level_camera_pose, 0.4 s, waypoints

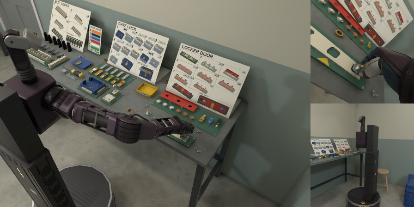R 147 966 804, 6 100 2, 59 -5 80, 5, tips 13 27 104, 13 51 105, 6 38 52, -9 36 47, -18 35 43. Base. Camera 1803, 0 68 73, 100 0 0
R537742451506600502559495580005t500500500i500500500m500500500r500500500l500500500 B500500500

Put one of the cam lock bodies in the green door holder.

R536743451515599504559488580000t501509497i502491497
